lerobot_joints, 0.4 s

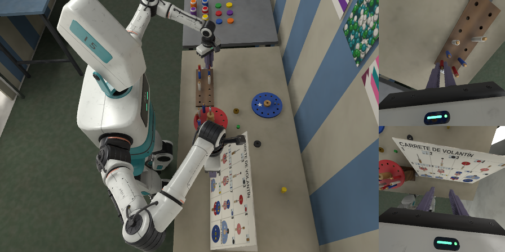R joints 134 55 -112 114 -62 94 60, 379 -249 315, 0 0 -100, -8 -100 0, 48. L joints 102 76 -120 99 90 -71 -33, 413 449 69, 0 0 -100, -82 -57 0, 13. Torso joints 371. Base. Camera 358 -588 1226, -5 49 -87, 100 -4 -8
{"right_j1.pos": 133.6, "right_j2.pos": 55.1, "right_j3.pos": -111.8, "right_j4.pos": 114.3, "right_j5.pos": -62.4, "right_j6.pos": 94.1, "right_j7.pos": 60.0, "right_grip.pos": 38, "left_j1.pos": 101.6, "left_j2.pos": 75.8, "left_j3.pos": -119.9, "left_j4.pos": 98.6, "left_j5.pos": 90.0, "left_j6.pos": -71.3, "left_j7.pos": -33.1, "left_grip.pos": 10, "t1.pos": 370.9, "forward.pos": 0.0, "left.pos": 0.0, "turn_left.pos": 0.0}

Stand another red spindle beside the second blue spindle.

{"right_j1.pos": 133.6, "right_j2.pos": 55.1, "right_j3.pos": -111.8, "right_j4.pos": 114.3, "right_j5.pos": -62.4, "right_j6.pos": 94.1, "right_j7.pos": 60.0, "right_grip.pos": 38, "left_j1.pos": 107.0, "left_j2.pos": 77.2, "left_j3.pos": -114.8, "left_j4.pos": 102.5, "left_j5.pos": 92.1, "left_j6.pos": -81.1, "left_j7.pos": -24.8, "left_grip.pos": 6, "t1.pos": 370.9, "forward.pos": 0.0, "left.pos": 0.1, "turn_left.pos": 0.0}
